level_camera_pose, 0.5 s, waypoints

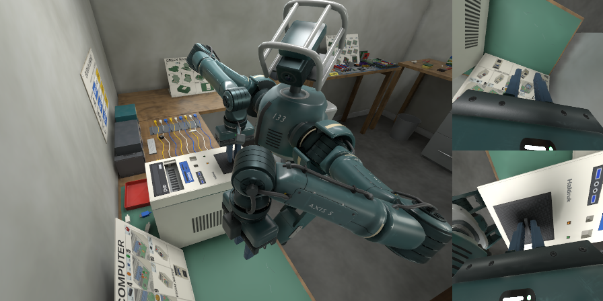R 33 466 577, -1 100 1, -94 0 -35, 14. L 46 433 246, 0 100 0, 50 0 -87, 27. Base. Camera 759, 1 60 80, 100 -2 0
R508616394499600501406500465014 L512608312500600500550500413027 B500500500

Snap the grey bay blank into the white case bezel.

R501610401497600501406497465014
